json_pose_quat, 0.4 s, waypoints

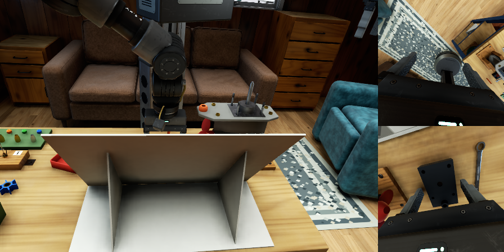R 417 -329 35, 0 0 -100, -51 -86 0, 88. L 609 280 368, 0 0 -100, 0 -100 0, 110. Base. Camera 899 -651 484, -64 55 -54, 60 79 8
{"right": {"position": [0.417, -0.329, 0.035], "rotation": [0.000, -0.965, 0.263, 0.000], "gripper": 0.088}, "left": {"position": [0.609, 0.280, 0.368], "rotation": [0.000, -1.000, 0.000, 0.001], "gripper": 0.110}, "base": [0.000, 0.000, 0.000]}

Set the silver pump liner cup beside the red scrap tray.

{"right": {"position": [0.424, -0.317, 0.149], "rotation": [0.000, -0.951, 0.310, 0.000], "gripper": 0.058}, "left": {"position": [0.608, 0.280, 0.368], "rotation": [0.000, -1.000, 0.000, 0.000]}}
